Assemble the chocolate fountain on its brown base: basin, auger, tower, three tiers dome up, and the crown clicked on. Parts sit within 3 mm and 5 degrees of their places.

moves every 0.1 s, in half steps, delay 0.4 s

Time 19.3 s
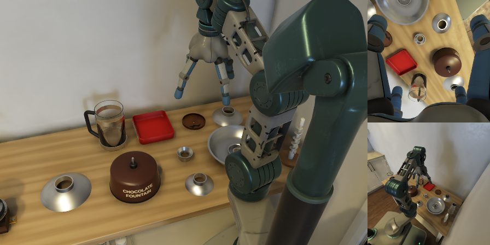C540 R519635455500600500417500444160t500407658i593500658m500593658r407500658e553599399

hold
R500494500
R500480500e500482500
R500464500e500464500
R500454500e500454500
R500450500e498456502
R500454500e498458502
R500466500e502460498
R500482500e504470496
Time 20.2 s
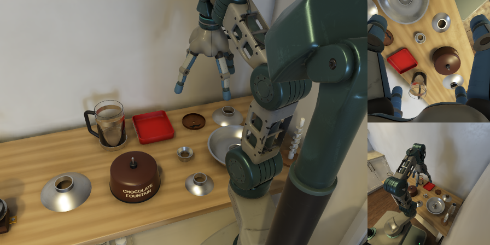C540 R519629455500600500417500444160t500407658i593500658m500593658r407500658e553596399

hold
hold
R500500500
hold
R500500500t500503500i497500500m500497500r503500500
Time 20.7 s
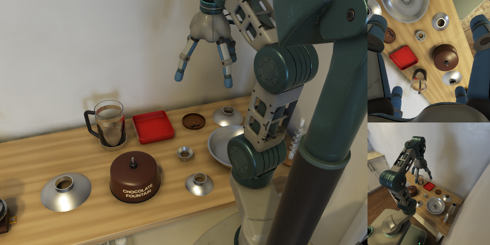C540 R519620455500600500417500444160t500407658i593500658m500593658r407500658e553585399

R506514504500508500500t500512500i488500500m500488500r512500500
R516534508500520500500
R530558515500534500500t500511500i489500500m500489500r511500500
R538578521500544500500t500511499i490500499m500490499r510500499
R541588523500550500500t500511500i489500500m500489500r511500500
R543590525502552500500t500511500i489500500m500489500r511500500
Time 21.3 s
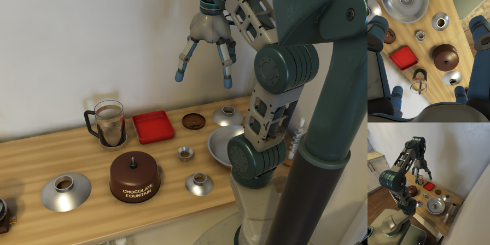C540 R519622455500600500416500446159t500411658i589500658m500589658r411500658e553585398

R543590525502554500500t500512500i489500500m500489500r511500500
R543590523500554500500t500512500i489500500m500489500r511500500
R543592523500552500500t500511500i489500500m500489500r511500500
R543592525502552500500t500505500i489500500m500489500r511500500
R543590525502552500500t500505500i496500500m500496500r504500500
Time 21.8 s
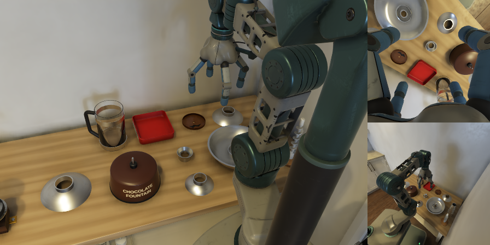C540 R529642461500600500401500483123t500430658i572500658m500572658r428500658e556586395

R543590523502552500500i495500500m500495500r505500500
R543590523502552500500t500506499i492500499m500492499r508500499
R543590525500552498500t500501500i498500500m500498500r502500500
R541592525500552498500i499500500m500499500r501500500
R539594523502552500500
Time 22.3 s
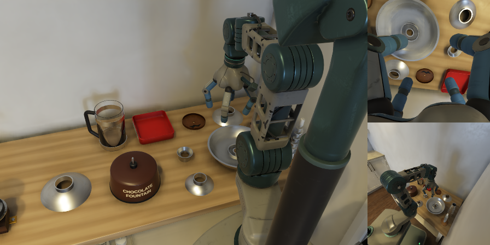C540 R541667467500600500405500532095t500443658i557500658m500557658r443500658e555585399

R534594519502542500500i501500500m500501500r499500500
R526592515502530500500
R514578510502516498500
R506558504
R500530500
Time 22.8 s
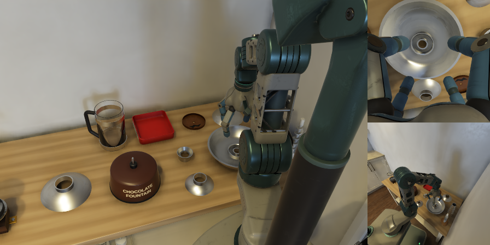C540 R552692474500600499431500573089t500446658i554500658m500554658r446500658e555586415

R500510500
hold
hold
R500516502t500502500i496500500m500496500r504500500
R500532502t500510498i484500497m500484497r516500497
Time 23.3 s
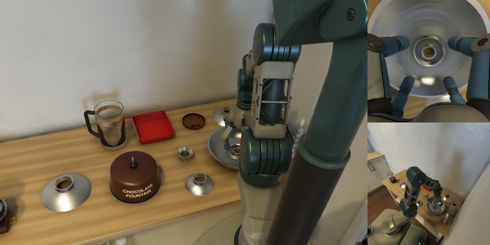C540 R556710476500600500443500582089t500446658i554500658m500554658r446500658e555590429

R498540500t500505499i493500499m500493499r507500499
R498540500t500499500i501500500m500501500r499500500
R500534500t500496501
R500524500
R500512500
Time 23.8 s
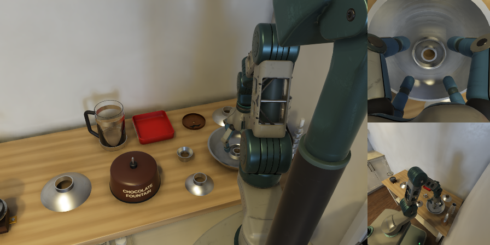C540 R556713476500600500442500582082t500449657i550500657m500550657r450500657e555591432

hold
hold
Rt500505500i495500500m500495500r505500500
hold
Rt500505500
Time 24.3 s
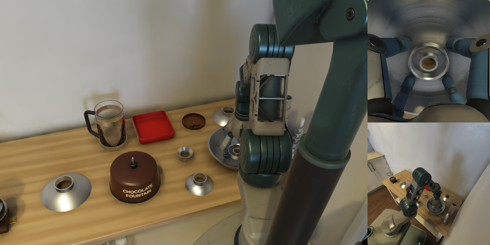C540 R555721476500600500442500582083t500449657i551500657m500551657r449500657e555594438

Rt500505500i495500500m500495500r505500500
Rt500505500i495500500m500495500r505500500
Rt500505500i495500500m500495500r505500500
Rt500501500i495500500m500495500r505500500
Ri499500500m500499500r501500500
Rt500510497i486500496m500486496r514500496
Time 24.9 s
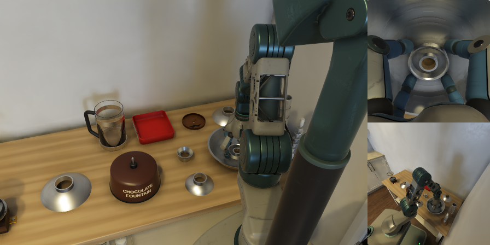C540 R555721476500600500442500582072t500454657i546500657m500546657r454500657e555594438

Rt500520494i472500490m500472490r528500490
R500498500t500527490i461500483m500462483r538500483
R500484500
R500466500i463500483
R500442500
R500426500
R500432500
R500448500
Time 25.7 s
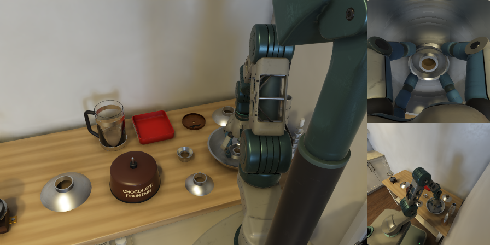C540 R555720476500600500442500582062t500459657i541500657m500540657r459500657e555594437

R500472500
hold
R500498500
hold
R498494500
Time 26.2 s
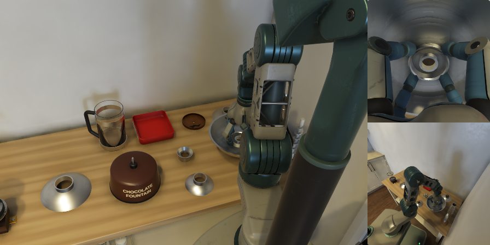C540 R555704476500600500442500582062t500459657i541500657m500540657r459500657e555588425

R490478496
R476462489
R447462477
R417472466
R399478462
